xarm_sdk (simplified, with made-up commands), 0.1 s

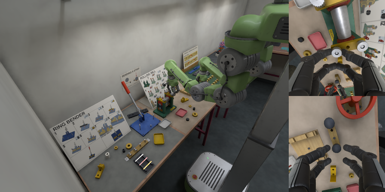R 411 -270 95, 0 1 -100, -96 27 0, 30, tips 18 -23 146, 18 23 146, -18 22 146, -18 -22 147. L 496 20 162, -4 -15 -99, 95 -30 1, 16, tips 19 15 146, 18 -17 146, -18 -5 141, -18 4 141. Base. Camera -63 849 841, 61 -55 -58, -71 -71 -7
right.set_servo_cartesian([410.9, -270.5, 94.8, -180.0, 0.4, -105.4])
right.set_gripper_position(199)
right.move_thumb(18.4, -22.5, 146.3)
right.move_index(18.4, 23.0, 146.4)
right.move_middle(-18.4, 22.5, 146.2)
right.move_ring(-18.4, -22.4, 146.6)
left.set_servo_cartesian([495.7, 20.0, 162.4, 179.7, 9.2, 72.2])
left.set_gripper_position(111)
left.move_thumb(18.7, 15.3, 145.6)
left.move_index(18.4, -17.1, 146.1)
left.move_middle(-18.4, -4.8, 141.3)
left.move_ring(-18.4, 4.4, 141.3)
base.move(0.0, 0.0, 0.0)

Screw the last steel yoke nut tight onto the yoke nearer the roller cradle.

right.set_servo_cartesian([411.1, -270.4, 94.7, -180.0, 0.4, -105.4])
right.set_gripper_position(197)
right.move_thumb(18.4, -22.4, 146.2)
right.move_index(18.4, 22.5, 145.7)
right.move_middle(-18.4, 22.1, 146.3)
right.move_ring(-18.4, -21.9, 146.2)
left.set_servo_cartesian([495.3, 20.3, 162.7, 179.7, 9.2, 69.2])
left.set_gripper_position(12)
left.move_thumb(18.0, -18.1, 125.9)
left.move_index(18.4, 29.8, 113.8)
left.move_middle(-18.4, 27.8, 117.8)
left.move_ring(-18.4, -28.3, 117.5)
